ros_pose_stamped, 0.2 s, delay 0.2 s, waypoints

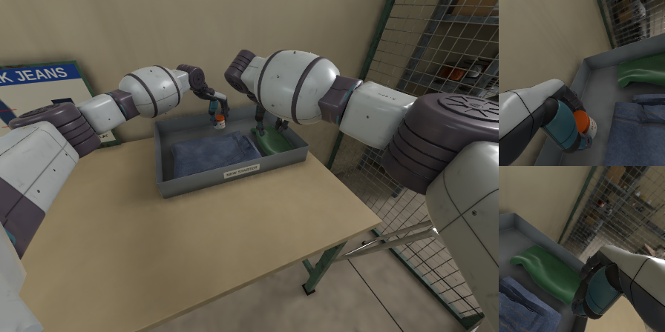R 826 272 951, 2 0 -100, 82 -57 2, 50, tips 21 23 153, 30 93 155, 6 94 155. L 913 577 876, 0 0 -100, -100 5 0, 46, tips 21 -23 153, 30 -89 154, 6 -90 154. Base. Head 29 41. Camera 232 40 1321, 66 36 -66, 48 -88 0
right_pose: {position: {x: 0.8259, y: 0.2719, z: 0.9510}, orientation: {x: 0.885, y: 0.466, z: 0.009, w: 0.004}}
right_gripper: {position: 0.0504}
right_thumb: {thumb_x: 0.0210, thumb_y: 0.0227, thumb_z: 0.1534}
right_index: {index_x: 0.0301, index_y: 0.0933, index_z: 0.1548}
right_middle: {middle_x: 0.0056, middle_y: 0.0936, middle_z: 0.1548}
left_pose: {position: {x: 0.9127, y: 0.5771, z: 0.8759}, orientation: {x: 0.688, y: -0.726, z: 0.000, w: 0.002}}
left_gripper: {position: 0.0459}
left_thumb: {thumb_x: 0.0211, thumb_y: -0.0230, thumb_z: 0.1530}
left_index: {index_x: 0.0302, index_y: -0.0888, index_z: 0.1545}
left_middle: {middle_x: 0.0057, middle_y: -0.0898, middle_z: 0.1544}
base: {forward: 0.0000, left: 0.0000, turn_left: 0.000}
head: {pan: 0.498, tilt: 0.722}

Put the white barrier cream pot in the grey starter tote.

right_pose: {position: {x: 0.8255, y: 0.2715, z: 0.9514}, orientation: {x: 0.885, y: 0.466, z: 0.012, w: 0.008}}
right_gripper: {position: 0.0505}
right_thumb: {thumb_x: 0.0211, thumb_y: 0.0224, thumb_z: 0.1534}
right_index: {index_x: 0.0300, index_y: 0.0934, index_z: 0.1548}
right_middle: {middle_x: 0.0057, middle_y: 0.0937, middle_z: 0.1548}
left_pose: {position: {x: 0.9122, y: 0.5774, z: 0.8705}, orientation: {x: 0.689, y: -0.725, z: 0.003, w: 0.000}}
left_gripper: {position: 0.0311}
left_thumb: {thumb_x: 0.0223, thumb_y: -0.0377, thumb_z: 0.1512}
left_index: {index_x: 0.0292, index_y: -0.0801, index_z: 0.1530}
left_middle: {middle_x: 0.0055, middle_y: -0.0845, middle_z: 0.1533}
base: {forward: -0.0006, left: 0.0002, turn_left: 0.000}
head: {pan: 0.497, tilt: 0.722}
